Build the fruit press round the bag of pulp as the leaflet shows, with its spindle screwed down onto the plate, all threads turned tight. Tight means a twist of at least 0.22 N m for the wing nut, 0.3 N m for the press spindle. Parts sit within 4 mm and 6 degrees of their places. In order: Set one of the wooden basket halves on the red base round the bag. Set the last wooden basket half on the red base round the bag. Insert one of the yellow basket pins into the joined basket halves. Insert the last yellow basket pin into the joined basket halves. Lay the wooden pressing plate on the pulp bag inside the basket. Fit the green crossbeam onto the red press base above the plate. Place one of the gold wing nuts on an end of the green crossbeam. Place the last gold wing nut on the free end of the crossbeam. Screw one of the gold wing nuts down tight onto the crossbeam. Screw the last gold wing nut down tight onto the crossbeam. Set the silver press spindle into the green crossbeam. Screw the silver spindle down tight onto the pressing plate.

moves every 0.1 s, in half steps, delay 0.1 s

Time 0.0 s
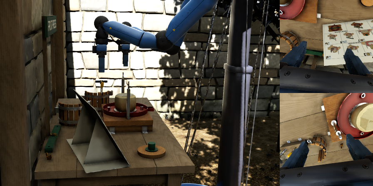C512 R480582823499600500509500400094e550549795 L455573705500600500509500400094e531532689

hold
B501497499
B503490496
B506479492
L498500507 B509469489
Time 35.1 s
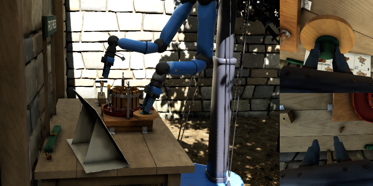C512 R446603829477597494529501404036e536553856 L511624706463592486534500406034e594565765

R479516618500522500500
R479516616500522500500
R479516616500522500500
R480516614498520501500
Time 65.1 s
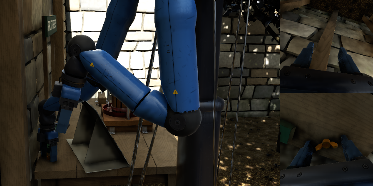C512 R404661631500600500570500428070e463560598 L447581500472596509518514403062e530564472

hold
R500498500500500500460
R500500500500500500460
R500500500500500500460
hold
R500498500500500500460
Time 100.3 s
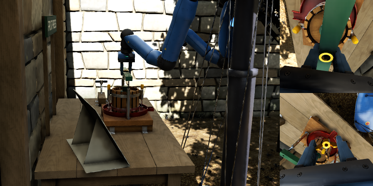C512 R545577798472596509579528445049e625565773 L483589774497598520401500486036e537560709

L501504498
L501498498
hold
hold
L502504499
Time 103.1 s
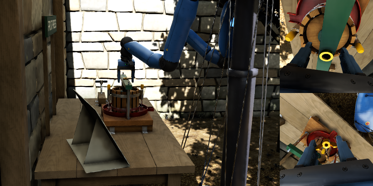C512 R545577798472596509579528445049e625565773 L483599774497598521401500486070e539561707

L489444482499496502500
L477452463498488507500
L457470435497478511500
L443488416497474513500
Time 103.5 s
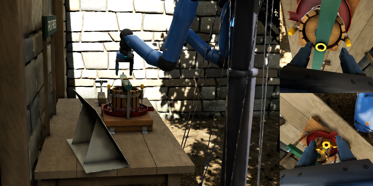C512 R545577798472596509579528445049e625565773 L479588769492598520402496479070e538560707

L437500410499472517500
L441506417499474517500
L456508438499480513500
L470508461498486509500
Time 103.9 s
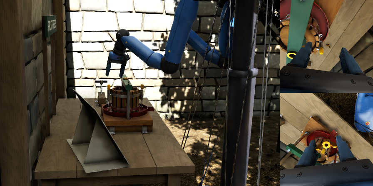C512 R545576798472596509579528445049e625565773 L466588750477596516409485460070e540562700

L487504483
hold
hold
hold
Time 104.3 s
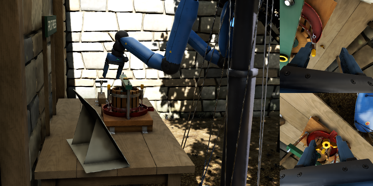C512 R545576798472596509579528445049e625565773 L463589746474596514412483456070e541563699

L500500500
hold
L498500501
L498502501
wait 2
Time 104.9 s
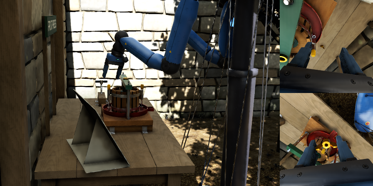C512 R545576798472596509579528445049e625565773 L463589747474596514412483457070e541563699

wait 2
B503498499
B507495497
B512492495
B516489493
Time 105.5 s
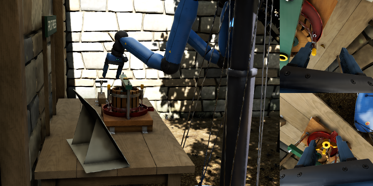C512 R545576800472595509578529445049e625565775 L462589749474595515411483457070e540563700

B520486492
L499500504 B523484490
B526482489
B528480488
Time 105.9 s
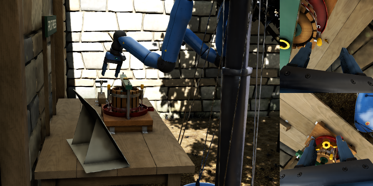C512 R544576813472596510577528443049e623565784 L460589764475596515410483460070e537563712

B531479487
B533477486
B535475485
B537474484
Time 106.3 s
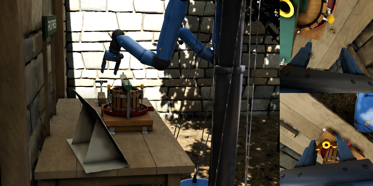C512 R543576832473596511574528440049e621565799 L456589787475596516409483463070e531563731

B538474484
B538474484
B538473484
B537474484
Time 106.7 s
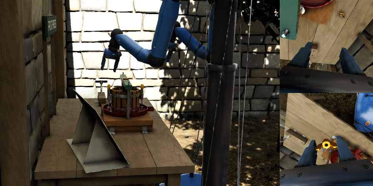C512 R542577855473596512571528436049e618565818 L454589815476596517407483468070e526563754

B536474484
B535475484
B534476485
B532479487
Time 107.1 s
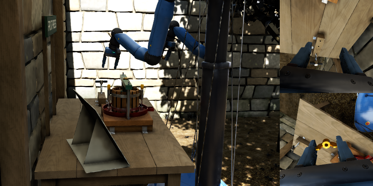C512 R543576877474596514568528432049e617565836 L453589841477596518405483473070e522563777

B529480488
B526482489
B523484490
B519487492
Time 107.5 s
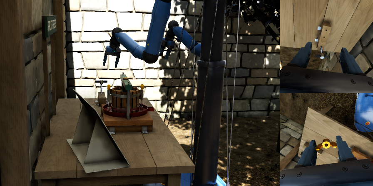C512 R544577894474596514566528430049e617565851 L453589861478596519404483476070e519563796

B515489493
B512492495
B508495497
B504498499
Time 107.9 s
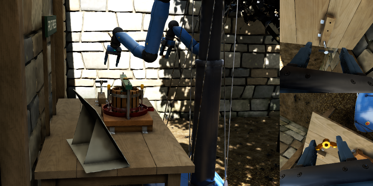C512 R545577903475596515564528429049e617565859 L453589872478596520404482478070e518563806

hold
hold
hold
hold
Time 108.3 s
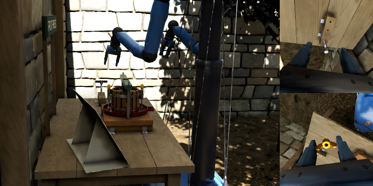C512 R545576903475596515564528429049e617565860 L453589872478596520404483478070e518563807

hold
hold
hold
hold
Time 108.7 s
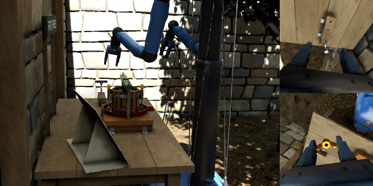C512 R545577903475596515564528429049e617565860 L453589872478596520404482478070e518563807

L491518474498504499500
L479538448495508497500
L471556425493510496500
L464566410490514494500
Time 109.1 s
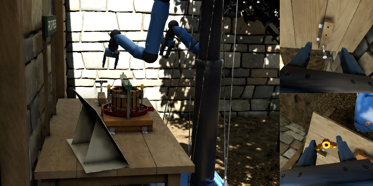C512 R545576903475596515564528429049e617565860 L450595864480596518403483482070e518563805

L462572403488514495500
L460572403488514495500
L462572403488516495500
L462572403488516495500
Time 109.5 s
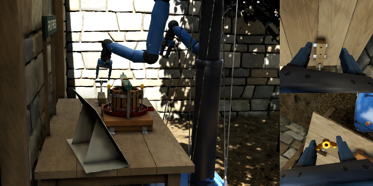C512 R545576903475596515564528429049e617565860 L441611843487598512401487495070e519564800

L460572403490516494500
L460572403490516494500
L462572403488516495500
L464574402488516495500
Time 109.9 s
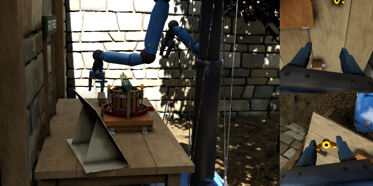C512 R545576903475596515564528429049e617565860 L433628821493600506401492508070e515563797

L467574403490516494500
L472572408492514494500
L481560424492512494500
L487542446493508498500
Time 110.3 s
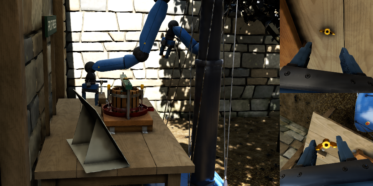C512 R545576903475596515564528429049e617565860 L426644801499600500402499520070e504561795

L494520472496504499500
hold
L498498501
hold
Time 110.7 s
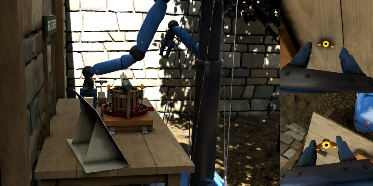C512 R545576903475596515564528429049e617565860 L425648796500600498403500523070e499559794

hold
L501516502502500499500
L503532503504500501500
L502540501
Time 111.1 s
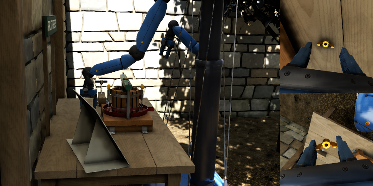C512 R545576903475596515564528429049e617565860 L425651796500600499403500523070e498558794

L500542500502498499500
L500538500
L502530499500500500500
L502516499
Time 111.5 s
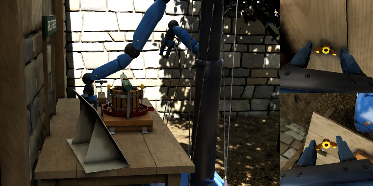C512 R545576903475596515564528429049e617565860 L426660796500600500402500522070e492556794

hold
hold
hold
hold
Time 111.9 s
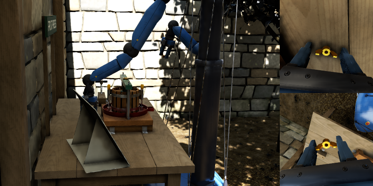C512 R545576903475596515564528429049e617565860 L426661796500600500403500522070e490555794

L500500500500500500460
L500500500500500500460
L500498500500500500460
L500498500
L500500500500500500460
L500500500500500500490
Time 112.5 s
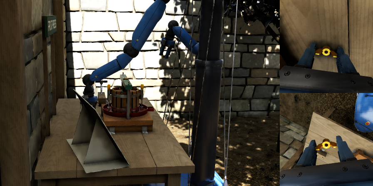C512 R545576903475596515564528429049e617565860 L426661796500600500403500522049e490555794

L499486502500500500490
L498462509500498500490
L500442529499492498500
L500428560499482496500
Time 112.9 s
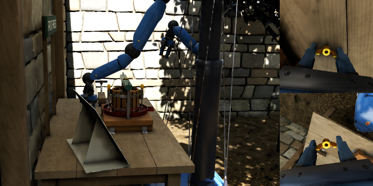C512 R545576903475596515564528429049e617565860 L425657797500600500402500522049e494556794

L498422584499476496500
L499424594499474498500
L502424595499472498500
L502422595499472498500
